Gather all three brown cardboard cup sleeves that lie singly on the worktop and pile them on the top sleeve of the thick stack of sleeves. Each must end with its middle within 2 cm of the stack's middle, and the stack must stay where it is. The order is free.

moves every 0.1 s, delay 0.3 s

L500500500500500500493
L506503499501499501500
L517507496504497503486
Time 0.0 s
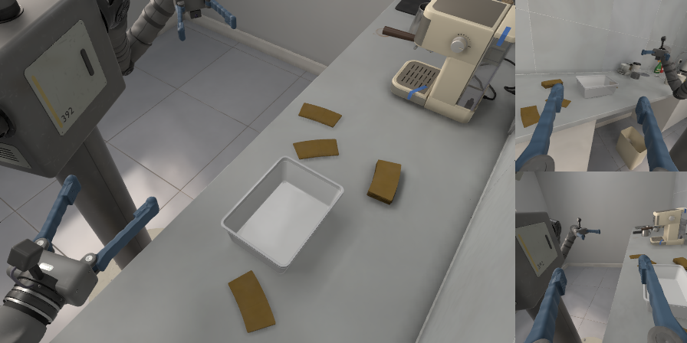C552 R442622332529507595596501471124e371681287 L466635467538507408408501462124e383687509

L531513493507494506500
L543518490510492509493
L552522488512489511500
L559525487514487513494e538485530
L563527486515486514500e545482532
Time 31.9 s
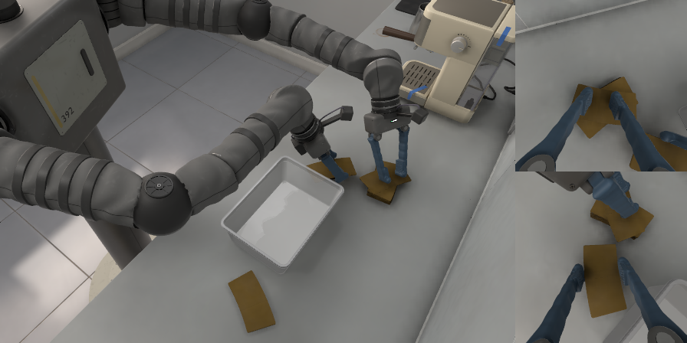C552 R547687395552585506525492404058e460624327 L581686387522584450408500460030e497625464

R512486507502496497500 L486462556501495501540
R526480506503494495500 L484469565501495501540
R540477503504492494500 L482474569501495501540
R553480495505490493500 L481478571501495502533
R559486487505490492500 L481480572502495502540
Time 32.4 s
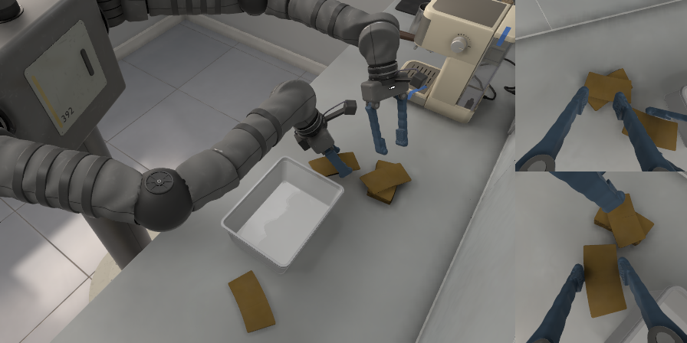C552 R550683397553585509527493404058e461622328 L578670401524585452410501456056e496617479

R558495482505490492500 L482482570502495502540
R554501481504491492500 L483482567502495501540
R545509484504493493500 L484484561501496502538
R534515486503495495500 L486486554501496501500
R521520491 L488488545
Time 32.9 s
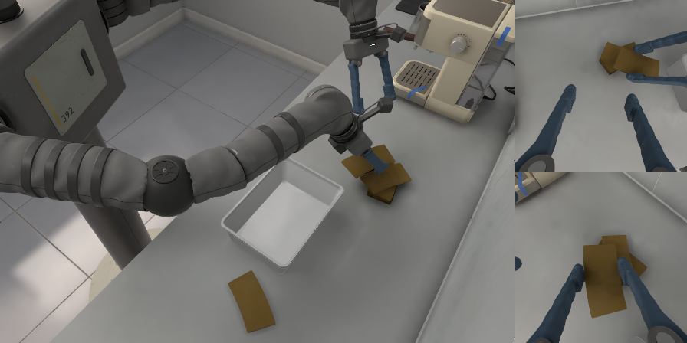C552 R570677394557579521539496408058e462623335 L571662428527586456414501449099e487612505

R511520494500499498500 L491491537501498501500
R504516498 L494494525
R502511499499500499521
hold
hold
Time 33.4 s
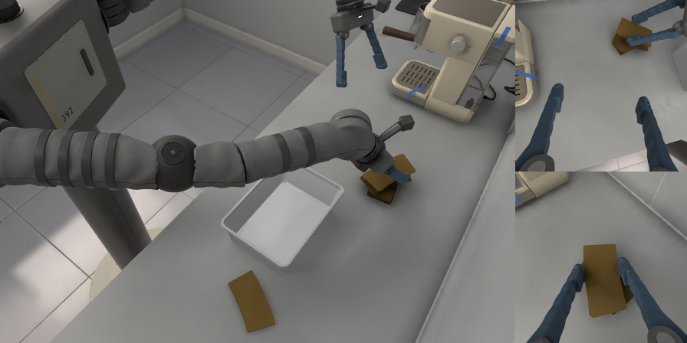C552 R581683390560576527545497411058e462626349 L566657448528586458416500445124e478610519

R500501500
hold
hold
hold
hold
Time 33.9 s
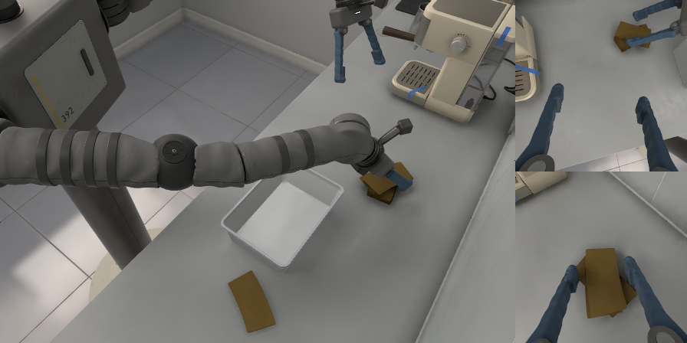C552 R581685390560575527545496411079e462627351 L565656450527587458416500445124e477609521

R500489500
R500476499501502501500
R497461496501506502500
R492453491501511503497
R480452482502516504500
R467458470503520505500
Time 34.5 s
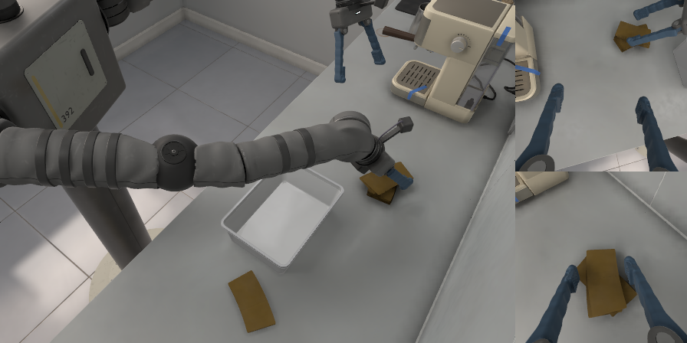C552 R581682390560575527544496410079e462626349 L565656450527587458416500445124e477609521

R455470459503523506500
R448481453503523507500e484483430
R445491450503524507500
R443497449503524508500
R443499448503524507500
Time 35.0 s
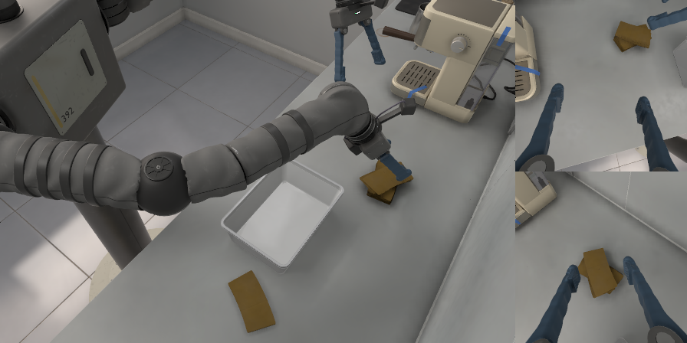C552 R573665382561577516524500403076e461617329 L565656450527587458416500445124e477609521

R443500448503524508497
R443502448503524508500
R443501449503524508500
R443502449503524507500
R443502449503524507500
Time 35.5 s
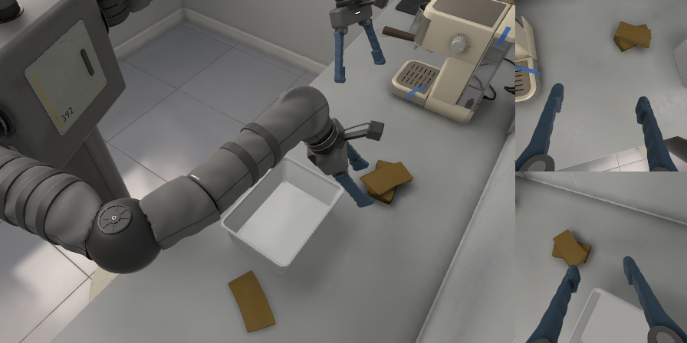C552 R551663362557582500491505401076e453612305 L565656450527587458416500445124e477609521

R443501449503524508500
R443501449503524508500
R442501449503524508500
R442502449502524508500
R442502449502524508500
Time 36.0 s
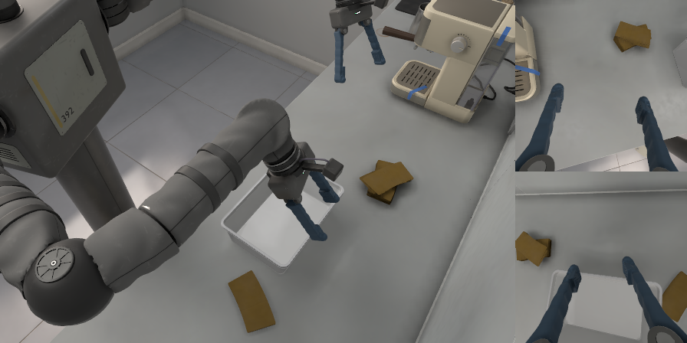C552 R529663341548587486459508409073e442608288 L565656450527587458416500445124e477609521

R443505450503524508500
R445512452503523507500
R450521456503523507500
R462533467502521507500
R476542479502520506500
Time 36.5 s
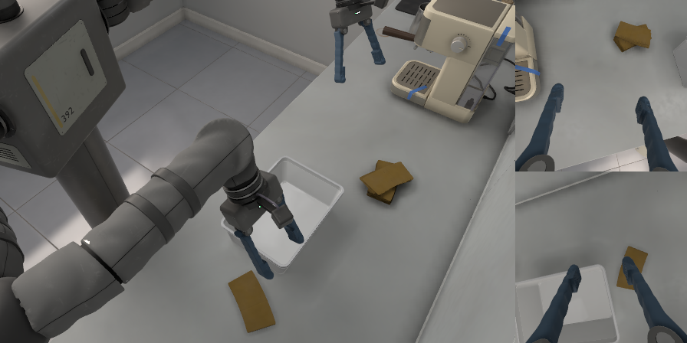C552 R507663321534591477432506427073e428605275 L565656450527587458416500445124e477609521

R489544492502517505500 L500500500
R498541500501515504500
R503534504501511503500
R505528505501508503500
R504518504
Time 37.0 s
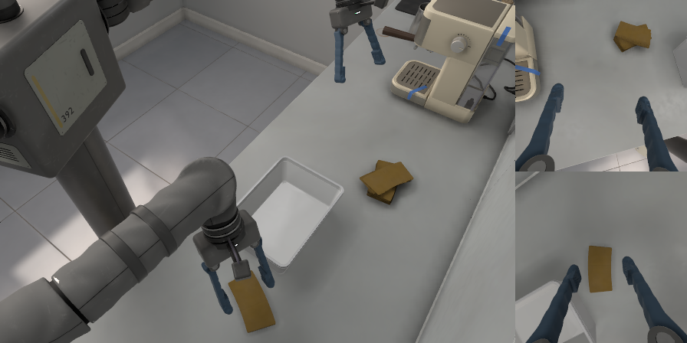C552 R493676309519594473414503449073e420611269 L565656450527587458416500445124e477609521

R502510502
R501504501500501500500
hold
R500500500
hold
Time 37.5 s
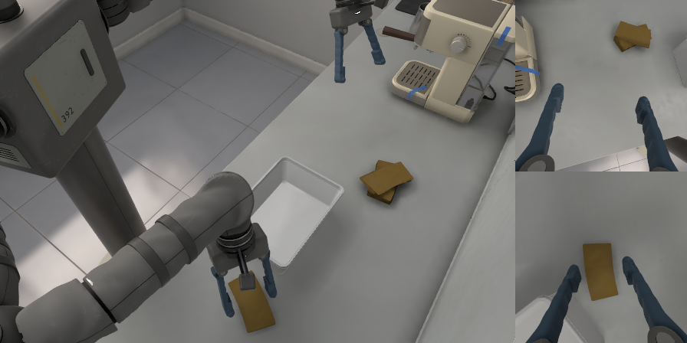C552 R494686310512595472409500459073e425616272 L565656450527587458416500445124e477609521

R500501500
R503505500
R505511499499500500500
R506515499499501499500
R505516499
R504515500499500499500
